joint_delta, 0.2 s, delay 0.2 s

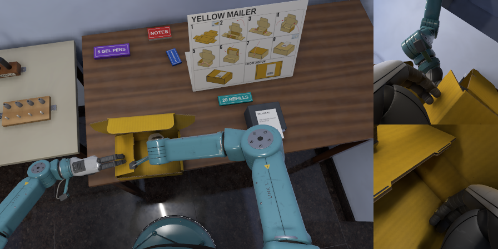R joints 75 16 -107 90 47 -65 89, 437 -31 805, -29 1 -96, 96 2 -29, 41, tips 15 19 124, 21 76 125, 4 75 125. L joints 34 42 -58 76 -29 56 56, 422 107 862, 17 -73 -66, 6 68 -73, 56, tips 15 -12 124, 21 -83 125, 4 -82 125. Torso joints 349. Base. Camera 209 -88 1736, 33 -7 -94, -17 -99 1

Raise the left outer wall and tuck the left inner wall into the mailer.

R491496494485516502487501t500501500i499502502m500500500 L536506462521461466552486t500491500i500510500m500508500 B500500500
